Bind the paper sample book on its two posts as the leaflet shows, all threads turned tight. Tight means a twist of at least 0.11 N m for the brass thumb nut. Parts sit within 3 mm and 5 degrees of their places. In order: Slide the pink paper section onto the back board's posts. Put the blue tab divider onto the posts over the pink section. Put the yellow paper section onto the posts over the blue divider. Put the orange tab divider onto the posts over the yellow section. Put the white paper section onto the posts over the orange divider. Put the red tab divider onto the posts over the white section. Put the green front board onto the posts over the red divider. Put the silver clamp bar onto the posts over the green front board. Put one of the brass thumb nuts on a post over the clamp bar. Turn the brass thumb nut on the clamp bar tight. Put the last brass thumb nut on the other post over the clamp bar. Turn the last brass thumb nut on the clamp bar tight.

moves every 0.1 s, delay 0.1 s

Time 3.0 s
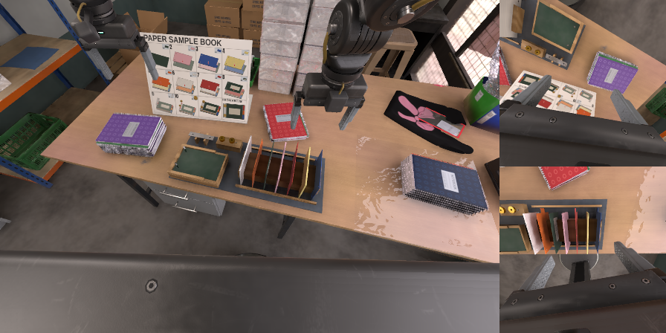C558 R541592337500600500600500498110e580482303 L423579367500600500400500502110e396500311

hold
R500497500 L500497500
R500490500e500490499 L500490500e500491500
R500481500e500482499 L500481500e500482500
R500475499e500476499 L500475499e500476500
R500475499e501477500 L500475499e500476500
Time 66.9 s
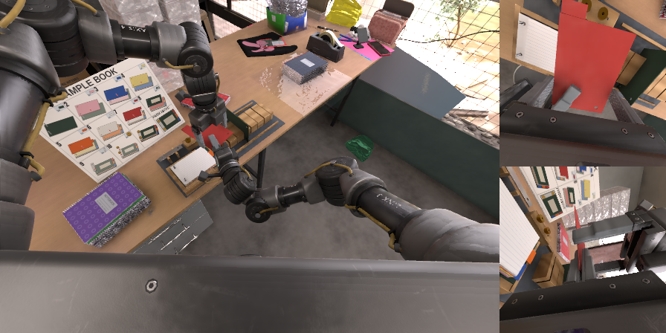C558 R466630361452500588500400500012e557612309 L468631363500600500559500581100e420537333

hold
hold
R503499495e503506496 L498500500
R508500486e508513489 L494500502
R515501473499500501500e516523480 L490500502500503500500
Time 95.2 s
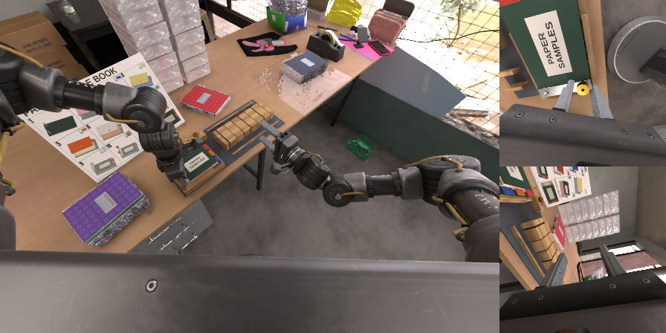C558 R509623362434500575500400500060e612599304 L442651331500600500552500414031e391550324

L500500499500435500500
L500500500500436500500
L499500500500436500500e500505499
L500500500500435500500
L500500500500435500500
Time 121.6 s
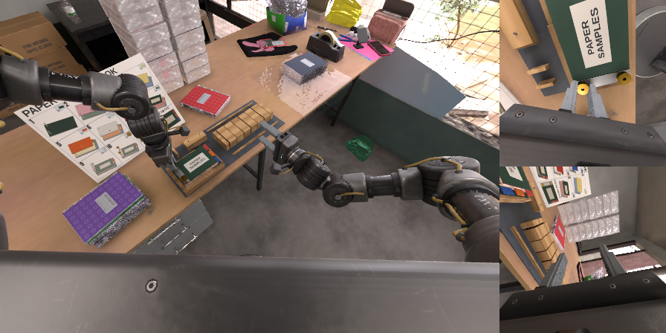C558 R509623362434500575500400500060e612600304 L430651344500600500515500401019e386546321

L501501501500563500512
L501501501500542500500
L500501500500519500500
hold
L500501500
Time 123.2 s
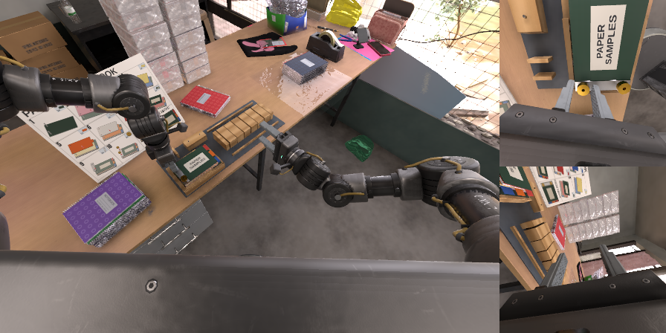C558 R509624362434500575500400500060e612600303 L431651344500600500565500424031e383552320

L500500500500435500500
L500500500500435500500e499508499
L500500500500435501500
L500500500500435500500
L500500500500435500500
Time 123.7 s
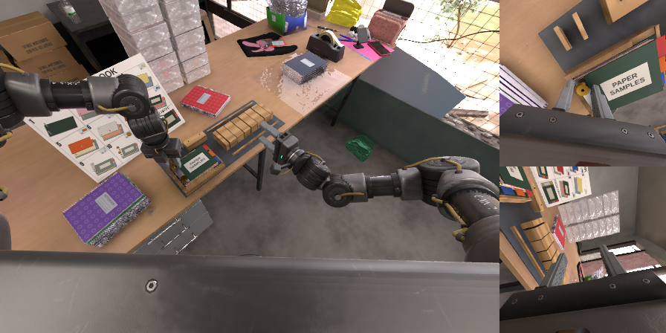C558 R509624362434500575500400500060e612600303 L431651344500600500597500523031e382556319

L500500500500435500500e498507498
L500500500500436500500
L500499500500435500500e501497501
L500500499500435500500
L501499500500436500500e501498501
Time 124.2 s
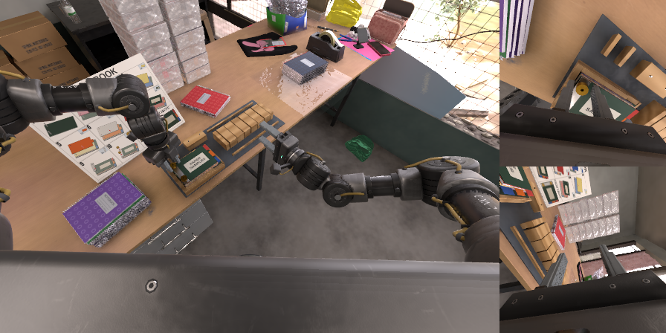C558 R509624362434500575500400500060e612600303 L430651344500600500534500594031e381558318

L500500500500435500500e501497501
L500500500500435500500e502494502
L500499500500435500500
L500500499500435500500
L500500500500435500500e500500500
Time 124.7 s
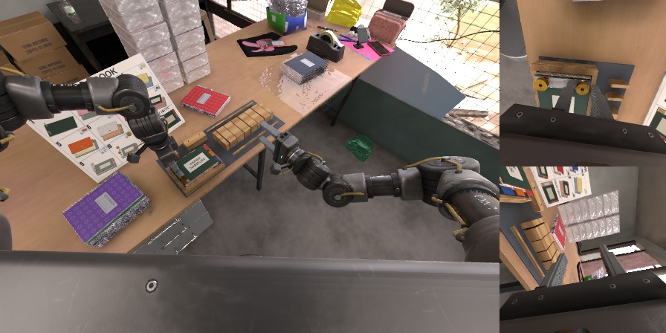C558 R509623362434500575500400500060e612600303 L431651344500600500433500575031e382557318

L500500500500439500469
L500499500500459500500e501497501
hold
hold
L500500500500504500500
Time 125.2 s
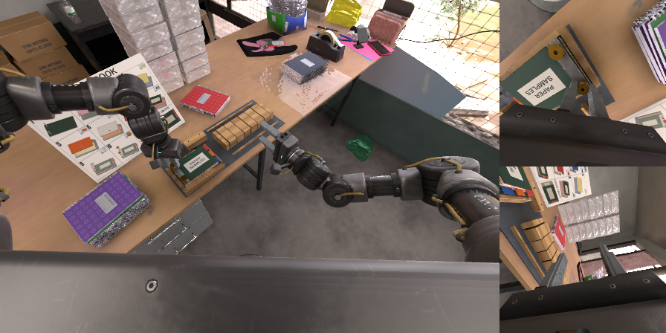C558 R509623362434500575500400500060e612600303 L430651344500600500400500504021e382557318

L500500500500525500500
L500500500500548500500
L500500500500563500500e502491502
L500500500500566500500
L500500500500566500500
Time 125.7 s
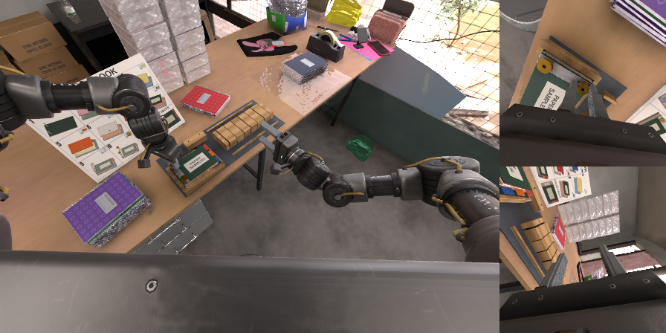C558 R509623362434500575500400500060e612600303 L431651344500600500416500554021e382556319

L500500500500567500500e504490503
L500500500500567500500
L500500500500566500500
L500500501500566500500
L500500501500567500500e504490503
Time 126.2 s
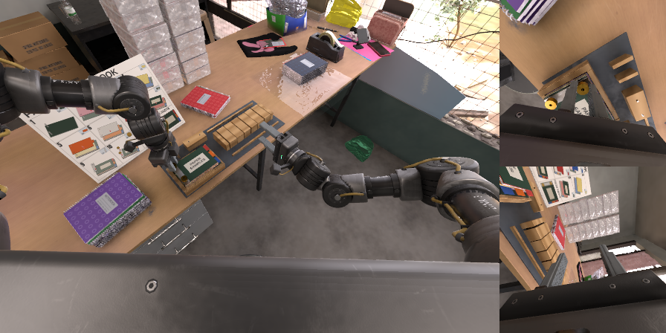C558 R509624362434500575500400500060e611600303 L431652344500600500522500598021e384551320

L500500501500567501500
L500500501500567501500
L500500501500567500500e506491503
L500500501500567500500e502498501
L500500501500567500500
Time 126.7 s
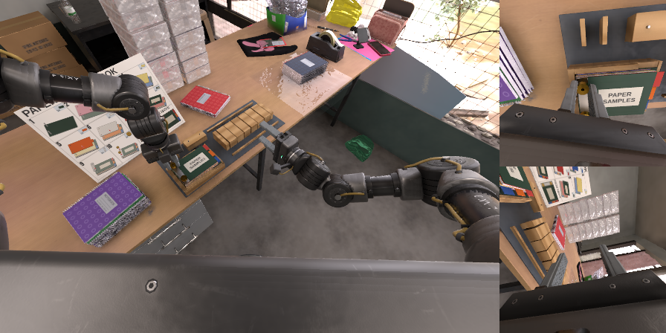C558 R509623362434500575500400500060e612600303 L431651344500600500598500522021e386547321

L500500501500566500500
L500500501500566500500e499500500
L500500501500566500500
L500500501500567500500
L501500501500567500500e499502500
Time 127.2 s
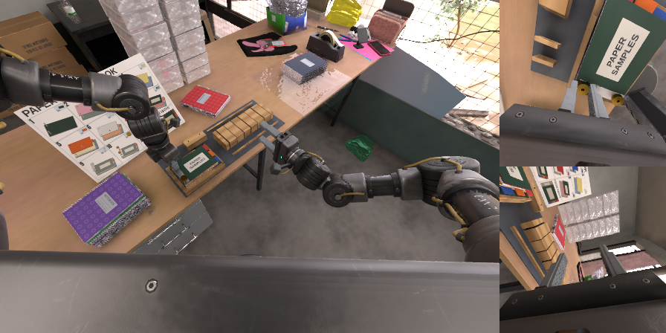C558 R509623362434500575500400500060e612600303 L430651344500600500562500422021e386546322

L501500501500567500500
L501500501500562500500
L501500501500542500500
hold
hold
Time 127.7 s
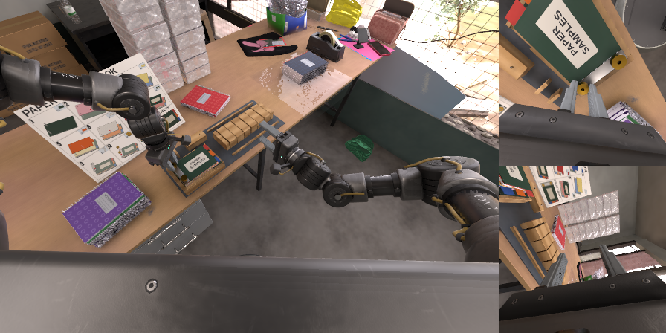C558 R509623362434500575500400500060e612600303 L431651344500600500477500403021e386546322

hold
L501500500500500500510
hold
hold
L500500500
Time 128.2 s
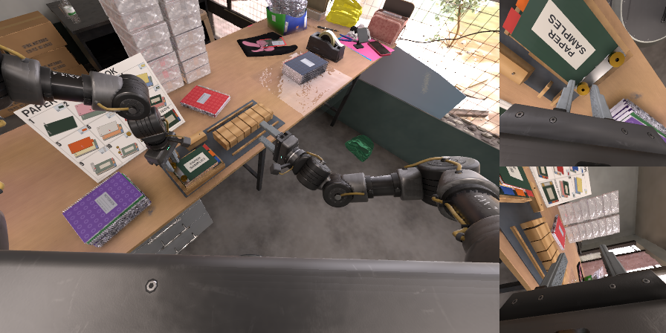C558 R509623362434500575500400500060e612600303 L431651344500600500473500404031e386546322

L499500500500495500500
L499500500500476500500
L500500500500454500500
L500500500500440500500e496507498
L500500500500437500500
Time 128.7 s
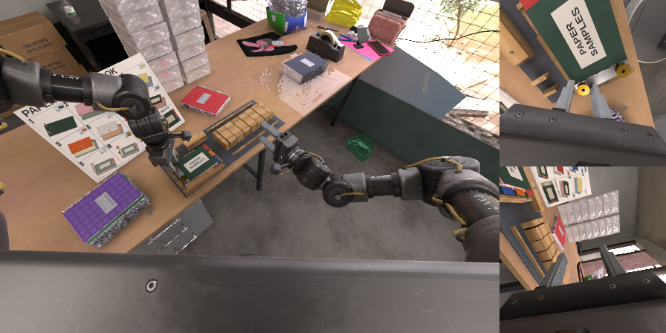C558 R509623362434500575500400500060e612600303 L431651344500600500513500401031e386547321

L500500500500436500500
L500500499500437500500
L500500499501436500500e498507499
L500500500500437500500
L501500500500437500500
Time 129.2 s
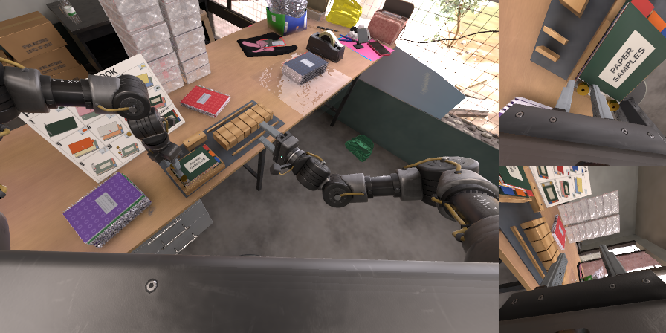C558 R509624362434500575500400500060e612600303 L431651344500600500593500464031e384552320

L500500500500437500500
L500500500500436500500
L499500500500436500500e499506499
L500500500500436500500
L500500500500436500500
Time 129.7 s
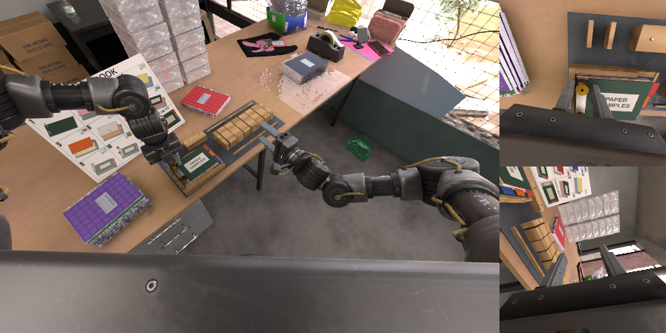C558 R509624362434500575500400500060e612600303 L431651344500600500576500564031e382556319

L500500499500437500500
L500500500500437500500e500501500
L500500500500436500500e502495502
L501500500500436500500
L501499500500436500500
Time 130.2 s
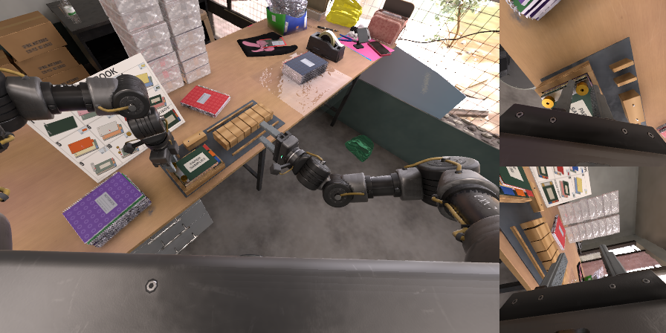C558 R509623362434500575500400500060e612600303 L431651344500600501480500598031e382557318

L500500500500436500500e500499500
L499500500500436500500
L500500500500441500469e500500500
L500500499500460500500
hold
